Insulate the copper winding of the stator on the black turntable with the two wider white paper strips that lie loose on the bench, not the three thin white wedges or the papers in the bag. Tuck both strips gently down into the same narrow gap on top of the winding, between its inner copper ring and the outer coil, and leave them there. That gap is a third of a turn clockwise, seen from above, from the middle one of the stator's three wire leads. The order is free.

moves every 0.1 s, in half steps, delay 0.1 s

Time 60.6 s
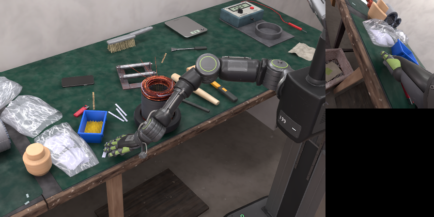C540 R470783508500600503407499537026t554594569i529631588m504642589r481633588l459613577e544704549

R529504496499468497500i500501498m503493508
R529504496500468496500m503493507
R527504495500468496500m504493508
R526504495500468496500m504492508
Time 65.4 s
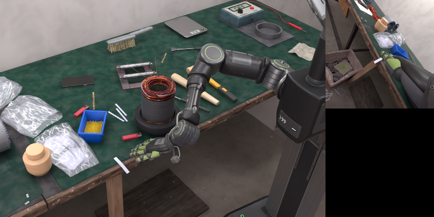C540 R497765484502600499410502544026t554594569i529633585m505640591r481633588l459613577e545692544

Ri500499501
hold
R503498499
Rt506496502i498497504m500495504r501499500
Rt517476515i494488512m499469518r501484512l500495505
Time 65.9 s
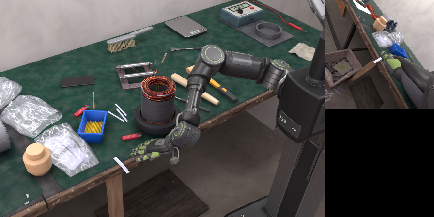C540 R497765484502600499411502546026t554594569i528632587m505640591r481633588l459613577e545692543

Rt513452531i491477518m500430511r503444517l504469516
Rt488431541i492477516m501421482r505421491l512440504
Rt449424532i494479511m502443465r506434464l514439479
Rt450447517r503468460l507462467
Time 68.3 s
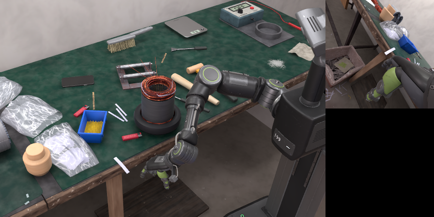C540 R497786484501600499411501546060t516498613i517600609m506550571r488546564l474544558e545714543

R491492495522496532500t500513500i500490503
R491492496523496534500t500512500
R488494498523496534500t500512500i500492502
R488494498523496534500t500511500i500491502
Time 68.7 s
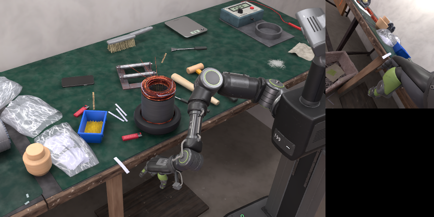C540 R495785483484598512412480542046t517509613i517592611m506550571r488546564l474544558e545713537

R489496496524496533500t500510500i500490501
R491496496524496533500t499508500i500489501e505514459
R491496496522496532500t499507500i500492501e505520459
R490496498522496532500t500507500i501493501e506522462
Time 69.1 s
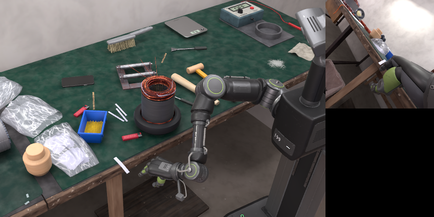C540 R492784483462589526418455535029t516521613i517581613m506550571r488546564l474544558e546714528

R488496498523496534500t500509500i501490500e511518459
R490496498523494534500t501504499i501495500m500500499r500500499e513518454
R490496498524496533500t502516495i502483498m500500498r500500498l500500499e517518449
R488496498524496533500t500503500i500498500m500499500r500499500l500500501e523516445
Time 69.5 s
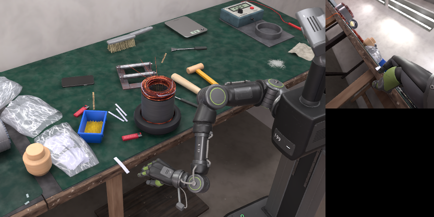C540 R488783483441571539431431522015t516530613i518571613m506550571r488546563l474544558e548718518

R487496499522496532500t500508498i501492498m500499500r500499500l500501500e523524445
R487498499521494534500t499496502i499505501m500500501r500500501l500500501e525528452
R487498499521496534500e526538454
R487498499524496533500
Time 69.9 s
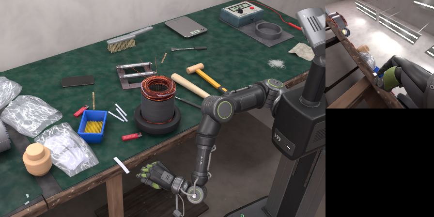C540 R485782484428552546445417510004t517536612i519563612m506549570r488546563l474544558e552722510

R487498501524496533500e526552465
R483498506522496532500
R471500521515496523500
R460504538508498512500
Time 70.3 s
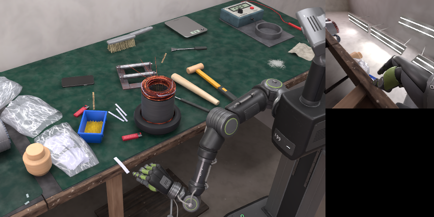C540 R482781484418528550465407494010t516532613i519567613m506550571r488546564l474544558e557731503

R458504542
R471504532501500503500
R485500516i500502500
hold
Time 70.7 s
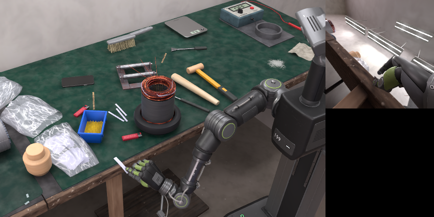C540 R475782491416521550470405491010t516532613i519567613m506550571r488546564l474544558e555736506

hold
hold
R502498501
R499498504
R498496506
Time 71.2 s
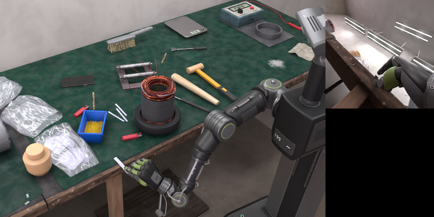C540 R474782492416521550470405490009t516532613i519565613m506550571r488546564l474544558e555736506

R498496506
hold
hold
hold
Rt508511500i504491499
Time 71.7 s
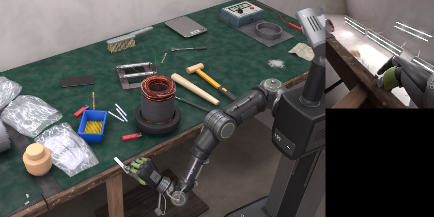C540 R473782493416521550470405490009t516532613i519565613m506550571r488546564l474544558e555736507

Rt509516498
Rt508518497
Rt504515496i502498500
hold
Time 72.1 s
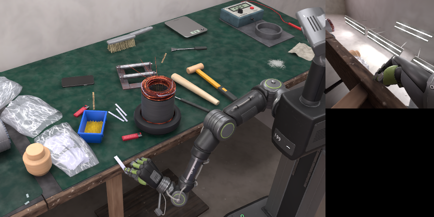C540 R473782493416521550470405490000t523543613i523558612m506550571r488546564l474544558e555736507

hold
Ri500495498
hold
Rt501508496
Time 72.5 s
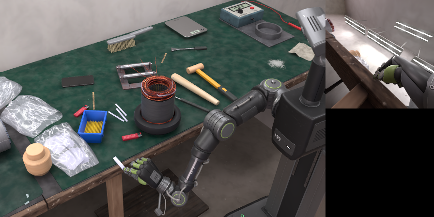C540 R473782493416521550470405490000t525547613i525561612m506550571r488546564l474544558e555736507

Ri499493498
hold
hold
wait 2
R503494499
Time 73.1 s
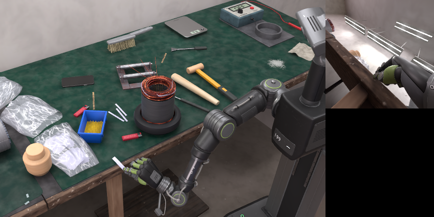C540 R473782493416521550470405490000t525546612i525561612m506550571r488546564l474544558e555736507

R503482499e499484502
R503464499e499466502
R502448501e499448504
R502440501e497440501
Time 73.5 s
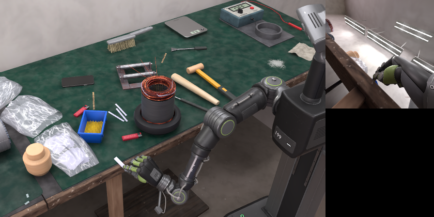C540 R473778492416521550470405490000t525546612i525561612m506550571r488546564l474544558e555733507

R502446501e498448499
R502454501e500456500
R503458499e500460500
R501458498e502460501
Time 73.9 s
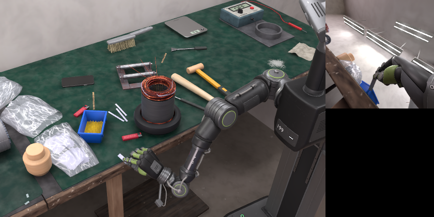C540 R473768492416521550470405490000t525546612i525561612m506550571r488546564l474544558e554723507

R503460499e503462499
R502466501e502468501
R502478501e502480501
hold
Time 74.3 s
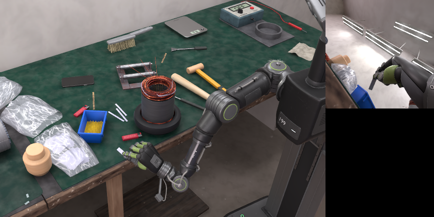C540 R473761492416521550470405490000t525546612i525561612m506550571r488546564l474544558e554715507

hold
hold
R509478505493494489500
R517460511487490478500
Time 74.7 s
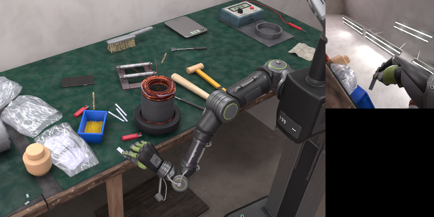C540 R473760493416523549468406491000t525546612i525561612m506550571r488546564l474544558e554712507

R521442517482488470500
R523446517480488467500
R521444517480488467500
R522446515480488467500e506390562
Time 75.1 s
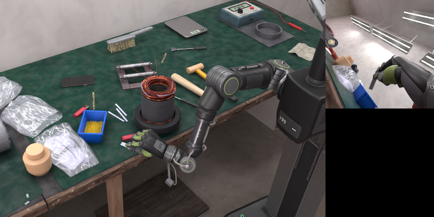C540 R477752495419544539452412498000t525546612i525561612m506550571r488546564l474544558e552692511

R521446517480488467500
R521448517480488467500
R521448517480486467500
R521446517480486467500
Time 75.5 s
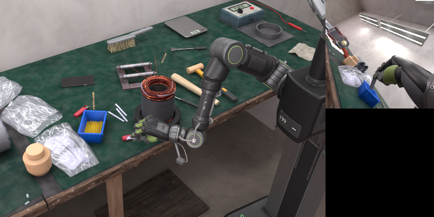C540 R481741498430568523432427505000t525546612i525561612m506550571r488546564l474544558e557668528

R521448517482488468500
R519450518482488468500
R518450520482488468500
R519448522480488467500
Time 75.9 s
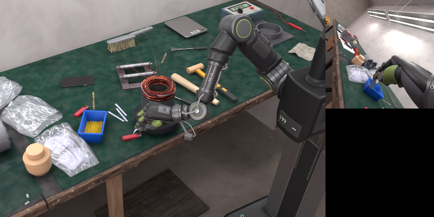C540 R485733501443582509419442506000t525546612i525561612m506550571r488546564l474544558e563659542

R521454525484490475500
R519464524488492481500
R516472525491494484500e528504568
R512472524491494484500e503548604
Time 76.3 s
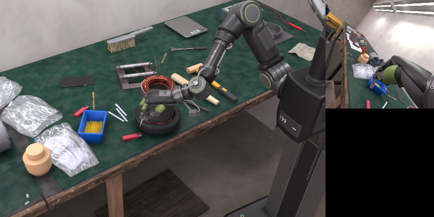C540 R489726506457590497410457506000t525546612i525561612m506550571r488546564l474544558e572654558

R514474518492492486500e476604632
R512476524492494486500e466648630
R510478530493496489500e478640597
R508478531493498489500e494606562
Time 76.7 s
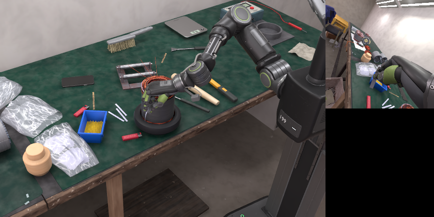C540 R491720511467594489406467504000t525546612i525561612m506550571r488546564l474544558e569678584

R511478521495496490500e500576539
R515474523494496487500e503572531
R519464539488492481500e508590529
R524450556485490473500
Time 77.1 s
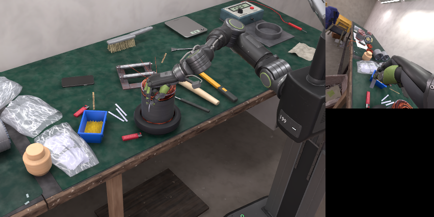C540 R494716515474595485403474503000t525547612i525561612m506550571r488546564l474544558e569689589

R528448562483488470500
R526452555485488473500
R521460540487490478500
R515468529491494484500
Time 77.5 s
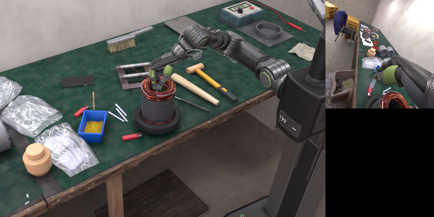C540 R499707526493596472400492497000t525547612i525561612m506550571r488546564l474544558e571703593

R509484516
hold
hold
R501498496
hold
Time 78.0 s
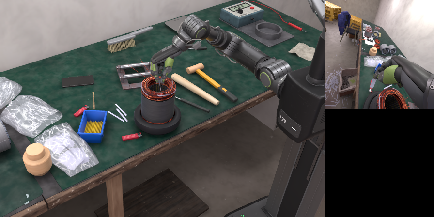C540 R501704529499595470400497495000t525547612i525561612m506550571r488546564l474544558e572705594

hold
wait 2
R500500496
hold
hold
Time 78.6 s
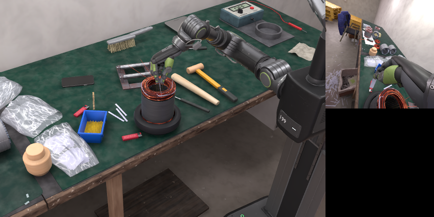C540 R501704529498595470400497495000t525547612i525561612m506550571r488546564l474544558e572704594

hold
Rm499494499
R503498499m498496502
Rm498498503
Rm499500505
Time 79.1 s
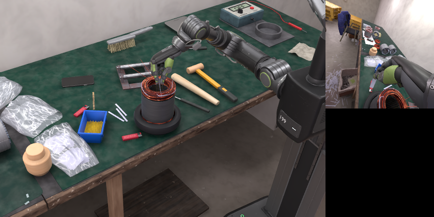C540 R501704529499595470400497495000t525547612i525561612m505546572r488546564l474544558e572704594

Rm500499505
Rm500499504
Rm500499504
Rm500499504
Rm500499504
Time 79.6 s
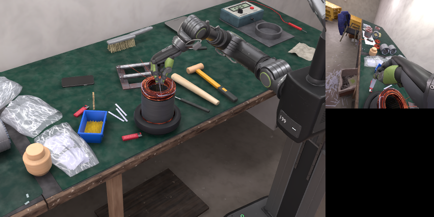C540 R501704529498595470400497495000t525547612i525561612m504544580r488546564l474544558e572704594

Rm500499504
Rm500499504
Rm500500504
Rm500500504
R508498507498500499500m500500505
R523500524494500500500
R538500542491502501500m501500504e522564508
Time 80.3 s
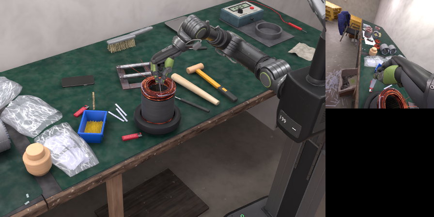C540 R501704529499595470400497496000t525547612i525561612m504544588r488546564l474544558e572705594

R545502551489502500500m501501504e533568510
R548502554490504498500m500501504e539560510
R548502554489504500500m500501504e542556507
R550502555489504500500m500501504e547548507
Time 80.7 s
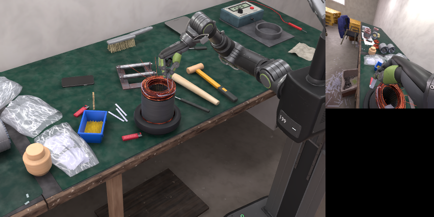C540 R509705538498593463400496497000t525547612i525561612m505544593r488546564l474544558e577717595

R550502555490502498500m500501504e552540509
R543504557490502498500m500501504e554530510
R529506560490502498500m500501504e556522510
R513510567489502500500m500502504e549522506
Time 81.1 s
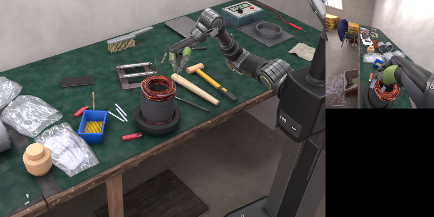C540 R518705549496590456400496500000t525547612i525561612m505546598r488546564l474544558e587726597

R500512568489502500500m500502504e534520500
R487516562492502499500m501502504
R473518550494502500500m500502504
R466520532m500503504
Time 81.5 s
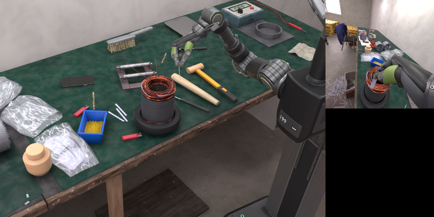C540 R519707562495586450400496502000t525547612i525561612m505548603r488546564l474544558e594730597

R464520510498502499500m500503504
R474514496m500503504
R486506492m501503503
Rm501503503
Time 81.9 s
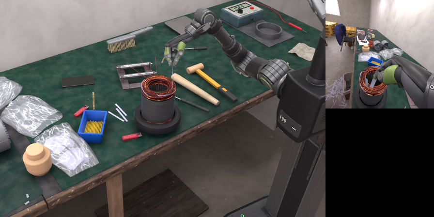C540 R512711566496585448400497503000t525547612i525561612m506552609r488546564l474544558e594729597

R501498498
Rm500501501
hold
hold
R501502496500502504500
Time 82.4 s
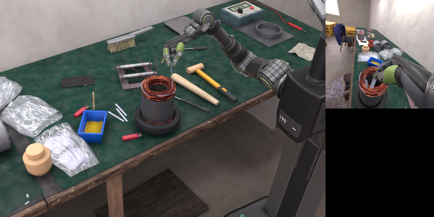C540 R512711566495585448400496503000t525547612i525561612m506554612r488546564l474544558e594729597

R505506493500504506500
R505510493501504509500
R503510493501504509500
R502510494500504506500
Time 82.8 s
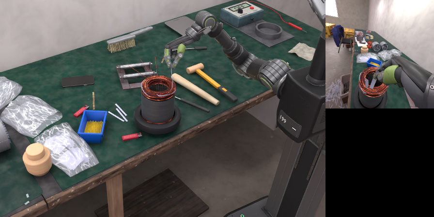C540 R512713565490585448400492505000t525547612i525561612m506554612r488546564l474544558e596731597

R502510494
R501510496499502502500
R501510498
R501506498
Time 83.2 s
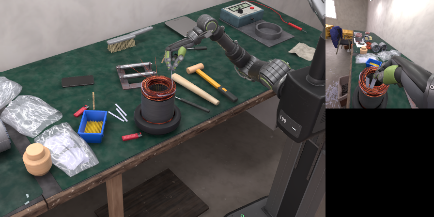C540 R512715565487585448401489507000t525547612i525561612m506554612r488546564l474544558e599734596

R501502498
hold
hold
Rt496496501i500501500
hold
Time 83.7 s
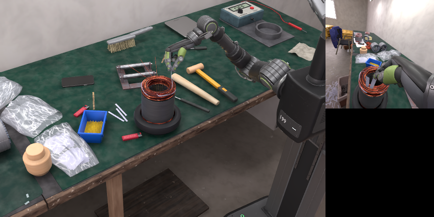C540 R512716565487585448401489507000t524546612i525561612m506554612r488546564l474544558e599734596

hold
Ri500499500
hold
Ri500499500
Ri500501500
hold
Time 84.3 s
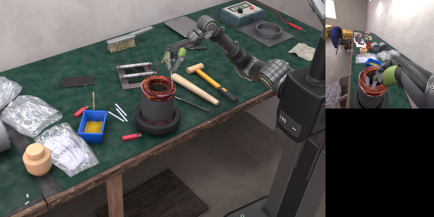C540 R512716565487585448401489507000t521543613i525561612m506554612r488546564l474544558e599734596

hold
Ri500499500
hold
Ri500499500
Ri500501501
R501504498501494496500
R501514498504484491500
R498522499503478486500
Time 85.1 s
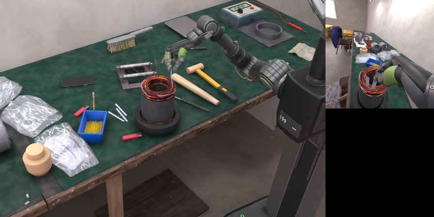C540 R512716565488585448401490506000t521543613i525562613m506554612r488546564l474544558e599734596

R498524499504474484500
R498524499504474484500
R499524497504474484500
R498524499504474484500
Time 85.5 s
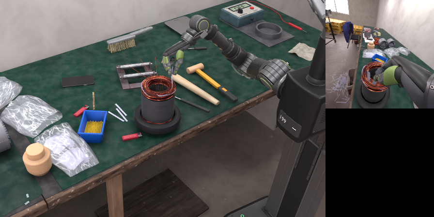C540 R512720565505586450401500490000t521543613i525561612m506554612r488546564l474544558e596730597

R498524499504472484500
R498524499504472484500
R499524497504474484500
R499518497505480487500
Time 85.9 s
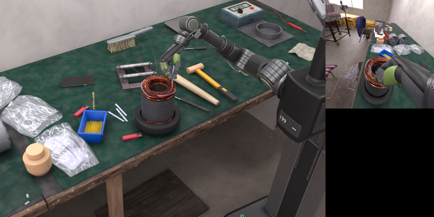C540 R513725565524586454405511471000t521543613i525561612m506554612r488546564l474544558e591726598

R501510498503490493500
hold
hold
Rt503512496i500495498m500501501
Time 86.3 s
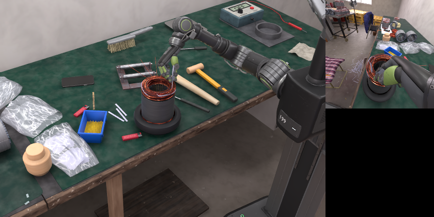C540 R513728565533585458409517463000t521543613i525561612m506554611r488546564l474544558e588723598

Rm500502501
Rm500502502
Ri499498500m499503502
hold
